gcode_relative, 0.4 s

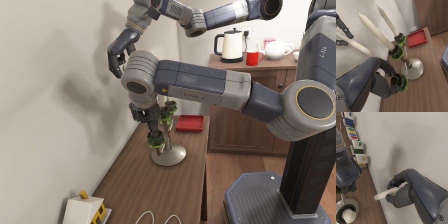R 630 122 1104, 0 0 -100, 89 46 0, 11, tips 15 32 125, 24 58 125, 6 58 126, -10 41 61, -21 40 55. L 551 241 969, -1 0 -100, -26 97 0, 29, tips 15 -25 125, 24 -68 125, 7 -69 125, -10 -40 64, -22 -40 58. Base. Camera 465 731 1288, 7 -88 -48, -99 -2 -11

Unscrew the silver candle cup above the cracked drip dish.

T1 G91 G1 X0.3 Y0.0 Z-0.1 A0.0 B0.0 C0.0 S0.0
T2 G91 G1 X0.4 Y-0.1 Z0.8 A-0.1 B-0.1 C-30.9 S8.3
T2 M100 (thumb) 1.1 -2.6 -0.6
T2 M100 (index) 0.0 6.0 0.1
T2 M100 (middle) 0.0 7.7 0.1
T2 M100 (ring) 0.0 0.0 1.5
T2 M100 (little) 0.9 1.0 1.9
